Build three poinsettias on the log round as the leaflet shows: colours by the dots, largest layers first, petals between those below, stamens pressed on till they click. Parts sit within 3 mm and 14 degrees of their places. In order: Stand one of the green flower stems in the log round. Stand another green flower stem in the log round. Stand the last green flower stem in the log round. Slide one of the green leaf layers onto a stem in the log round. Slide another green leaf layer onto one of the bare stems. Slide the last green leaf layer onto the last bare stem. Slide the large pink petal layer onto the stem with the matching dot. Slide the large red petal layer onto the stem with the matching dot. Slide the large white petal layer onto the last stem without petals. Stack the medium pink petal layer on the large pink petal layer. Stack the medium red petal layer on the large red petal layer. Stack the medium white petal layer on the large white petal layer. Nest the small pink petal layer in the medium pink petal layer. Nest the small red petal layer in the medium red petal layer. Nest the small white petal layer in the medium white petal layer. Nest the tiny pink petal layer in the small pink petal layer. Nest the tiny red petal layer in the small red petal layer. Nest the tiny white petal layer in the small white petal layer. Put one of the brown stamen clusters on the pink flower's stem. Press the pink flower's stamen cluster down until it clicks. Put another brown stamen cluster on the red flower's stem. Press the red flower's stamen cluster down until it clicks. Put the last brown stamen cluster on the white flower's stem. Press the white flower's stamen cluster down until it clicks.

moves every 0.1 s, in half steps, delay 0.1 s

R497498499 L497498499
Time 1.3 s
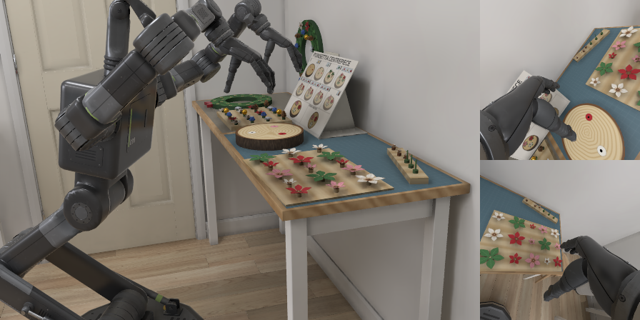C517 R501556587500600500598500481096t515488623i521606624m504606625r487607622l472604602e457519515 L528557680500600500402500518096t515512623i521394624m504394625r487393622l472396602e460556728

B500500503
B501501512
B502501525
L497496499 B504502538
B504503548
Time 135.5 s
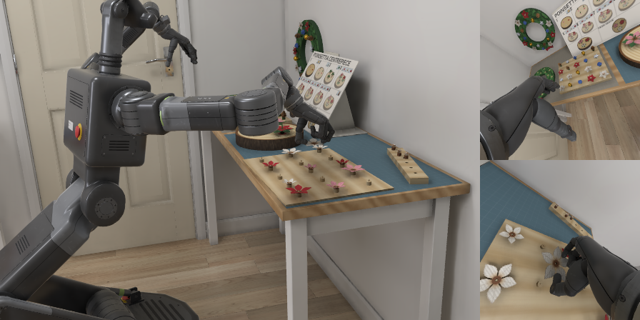C517 R545605621500600497600500500023t516520607i517573607m506544568r490541560l478540555e506561546 L436557760500600500415500447096t515512623i521394624m504394625r487393622l472396602e354557750

R438484603500474500500
R439486600500474500500
R439486600499474503500
R438486603499474503500e512486589
R439486600498476501500e508484589
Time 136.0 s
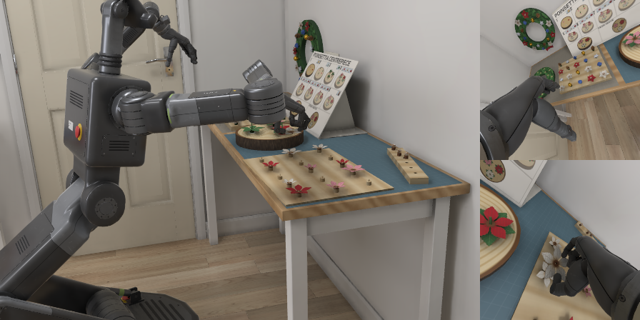C517 R532602644500600497598500519023t516520607i517573607m506544568r490541560l478540555e510559561 L436557760500600500415500447096t515512623i521394624m504394625r487393622l472396602e354557750

R439486600500478500500e503484592
R439486600500478500500
R440484602500478500500
R440484599500478500500
R443486591500482500500e484490587
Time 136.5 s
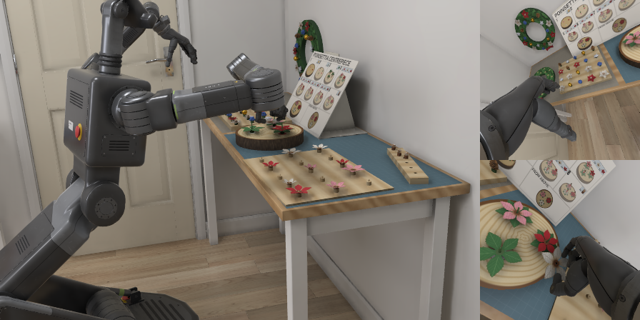C517 R516599671501600495592501539023t516520607i517573607m506544568r490541560l478540555e510556588 L436557761500600500415500447096t515512623i521394624m504394625r487393622l472396602e354557750

R450488580502484499500e481490577
R464490559502490499500e483492557
R476494536503494501500e488496536
R490496515501498502500i501496499l501500499e494500519
Rm500500499
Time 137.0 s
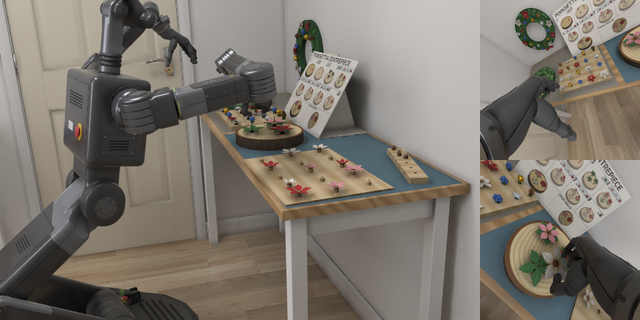C517 R507597686501600495588501548023t516520607i517573607m506544568r490541560l478540555e507554600 L436557761500600500415500447096t515512623i521394624m504394625r487393622l472396602e354557750

R499498498
hold
hold
hold
R500498496
R502498495
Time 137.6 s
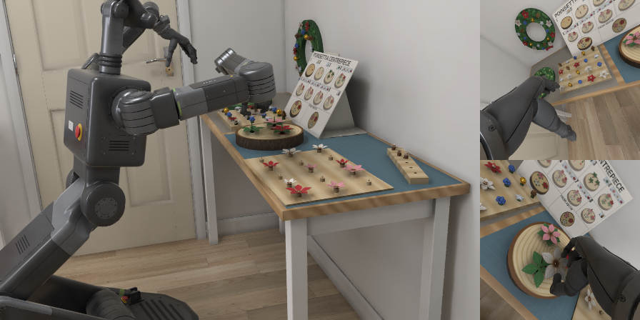C517 R506597687501600495588502548023t516520607i517573607m506544567r490541560l479540554e507554601 L436557760500600500415500447096t515512623i521394624m504394625r487393622l472396602e354557750

hold
R500498496
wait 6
R494504501
R487512505
R482518508
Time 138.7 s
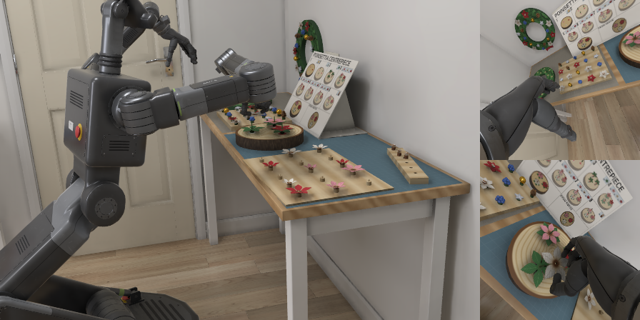C517 R506598687501600495588502548023t516520607i517573607m506544567r490541560l479540554e507555601 L436557760500600500415500447096t515512623i521394624m504394625r487393622l472396602e354557750

R484520509
R489518506
R496516500
R498512496
R500510496
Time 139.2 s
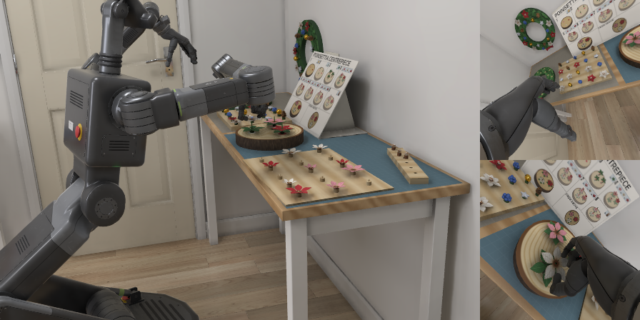C517 R503603689501600495588502548023t516520607i517573607m506544567r490541560l479540554e506557603 L436557761500600500415500447096t515512623i521394624m504394625r487393622l472396602e354557750

hold
hold
hold
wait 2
R499506498
R499514498
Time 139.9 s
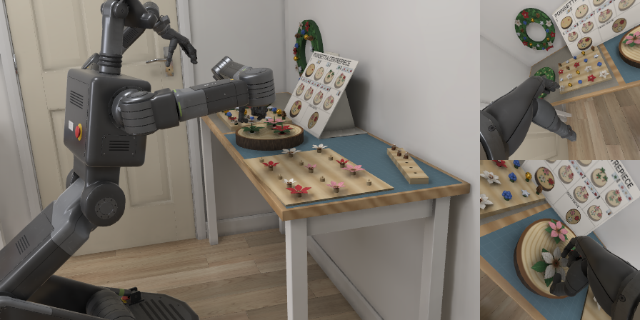C517 R504604689501600495588502548023t516520607i517573607m506544567r490541560l479540554e507558603 L436557760500600500415500447096t515512623i521394624m504394625r487393622l472396602e354557750

R499520498
R499520498
R500516496
R500512496
Rt500501500i500499500m500500502r500500501l500500501
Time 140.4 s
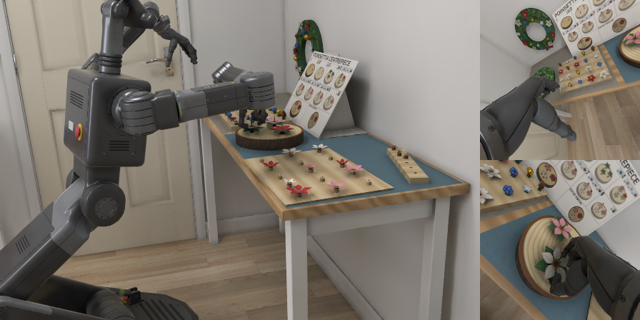C517 R504609689501600495588502548023t516520607i517573607m506544567r490541560l479540554e507560603 L436557761500600500415500447096t515512623i521394624m504394625r487393622l472396602e354557750

Rt500497501i499503501m500500505r500499503l500500503
R499498498t499495502i498507502m500500506r501498504
Rt499494502m500500505l500500503
Rr500500502
Ri500501500r500501502l501499502
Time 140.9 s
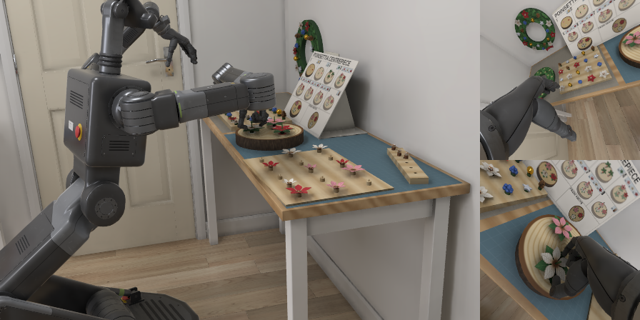C517 R504609689501600495588502548031t515515609i515579610m506543574r491539564l478540558e507561603 L436557761500600500415500447096t515512623i521394624m504394625r487393622l472396602e354557750

hold
Rl500499501
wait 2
R499492498
R499484498
R501470497e496478505
R502462492
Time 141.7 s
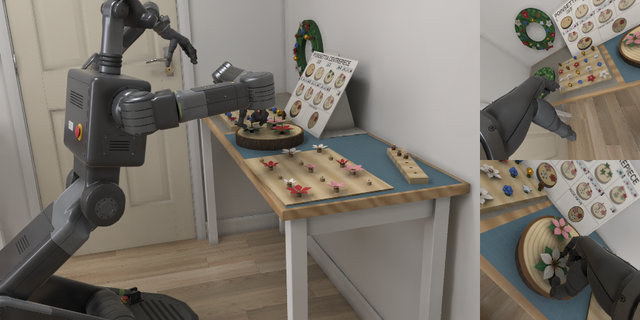C517 R504607689501600495588502548032t515514609i516579609m506543574r491540566l478539560e507559603 L436557761500600500415500447096t515512623i521394624m504394625r487393622l472396602e354557750

R519464469500502500500
R536476441t501503498i501498498
R556492419502504499500t500503500i500498500
R563502406502504499500t501502498i500499499
R567508402t500502500i500498500e517508397
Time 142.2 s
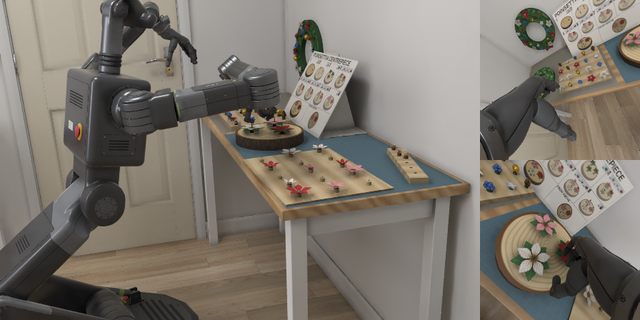C517 R513603675501600496589501546029t516516608i516578609m506543574r491540566l478539560e510558588 L436557760500600500415499447096t515512623i521394624m504394625r487393622l472396602e354557750

R567508402500504500500t501504499i501495498m500500497r500500498l501501498e509506397
R565508403501504502500t500499500i500500499m500501500r499500500l501500500e503508398
R565508403503506501500t500499499m500500501e497512399
R566510400r500500501e491514400
R569508401502506499500e485512403
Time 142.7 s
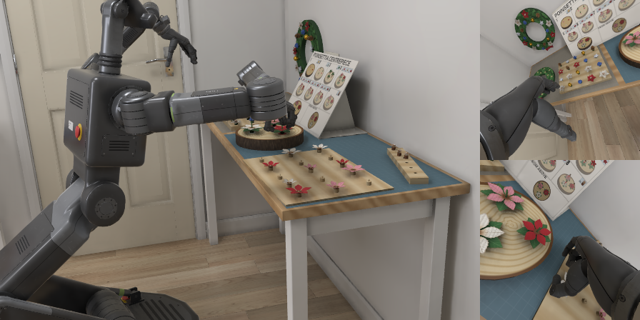C517 R529605652500600497590501543028t516517607i516577607m506544574r490540566l479539559e511560563 L436557760500600499415500447096t515512623i521394624m504394625r487393622l472396602e354557750

R567508402
R565508403500506500500
R565508403500506500500
R567508402503506501500
R566508400503504501500e468506429
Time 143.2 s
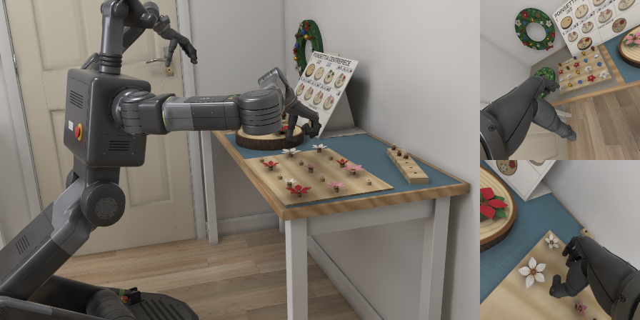C517 R545608629500600498592501539028t516517607i516577607m506543574r490540566l479539559e505564542 L436557760500600500415500447096t515512623i521394624m504394625r487393622l472396602e354557750

R566508400502504499500e468504438
R567508402502506499500e469504444
R567510402e469508448
R565510403502504499500e475506459
R563506404502504499500
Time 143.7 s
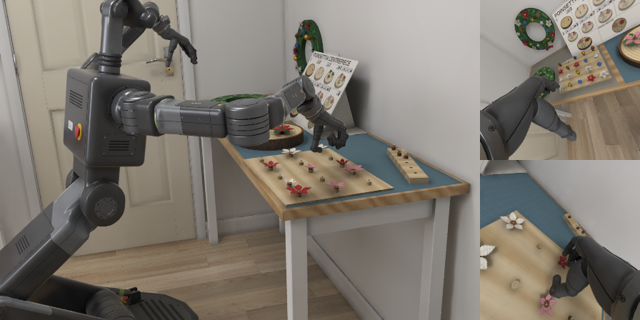C517 R559610608500600499593500536028t516517607i516577607m506543574r490540566l479539559e499565531 L436557760500600500415499447096t515512623i521394624m504394625r487393622l472396602e354557750

R558508411
R552504424500504500500
R537504443
R523502462
R511498483
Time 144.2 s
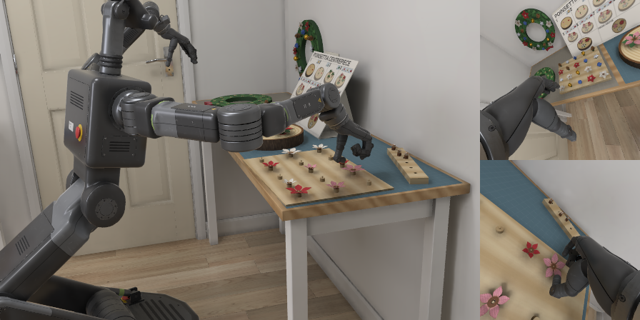C517 R572612589500600500594500534028t516517607i516577607m506543574r490540566l479539559e494566524 L436556760500600500415500447096t515512623i521394624m504394625r487393622l472396602e355557750

hold
R500496500502500499500
R498498501
hold
hold
hold
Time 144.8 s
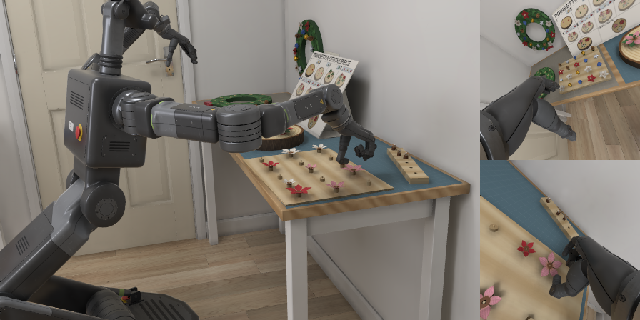C517 R573612588500600500594500534028t516517607i516577607m506543574r490540566l479539559e494566524 L436557760500600500415500447096t515512623i521394624m504394625r487393622l472396602e355557750

hold
R496498502
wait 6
R499504498
R499512498
R499520498
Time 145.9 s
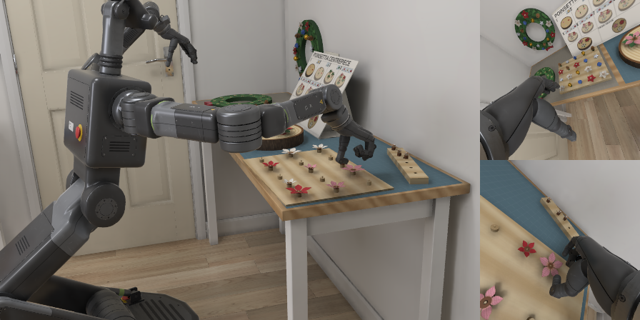C517 R572613589500600500594500534028t516517607i516577607m506543574r490540566l479539559e494566524 L436557760500600500415500447096t515512623i521394624m504394625r487393622l472396602e355557750

R497522499
R498520501
R498516501
hold
hold
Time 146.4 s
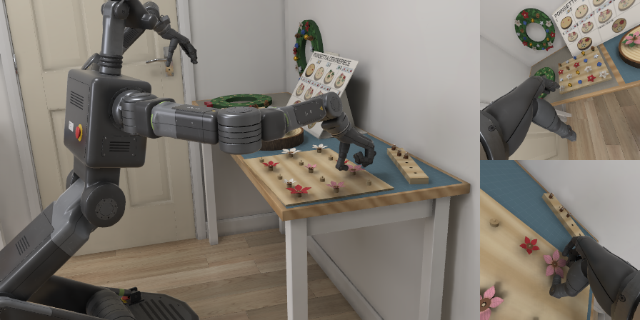C517 R572618589500600500594500534028t516517607i516577607m506543574r490540566l479539559e494567524 L436557760500600500415500447096t515512623i521394624m504394625r487393622l472396602e355557750

hold
Rt501505499i501495500
Rt501511500i501489501
R499498498t500502500i500498500m500500499
Rt500502499i500499499m500500497r500500498l500500498
Ri500500499r500500497
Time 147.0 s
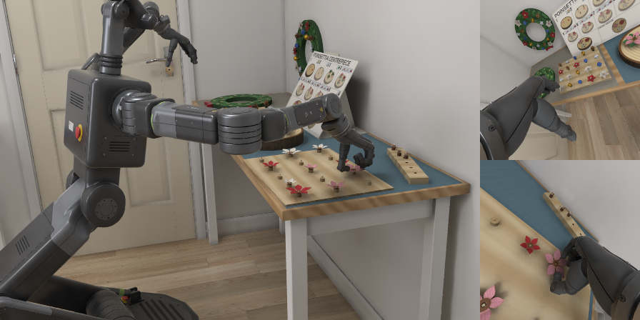C517 R572618589500600500594500534020t516522607i517571608m506543574r490540566l479539559e494568524 L436556760500600500415500447096t515512623i521394624m504394625r487393622l472396602e355557750

Rt500503499i500498499m500500497l500500497
Ri500498500m500500497r500500497
Rm500500497r500500497l501501498
Rm500500497r500501498l500501498
hold
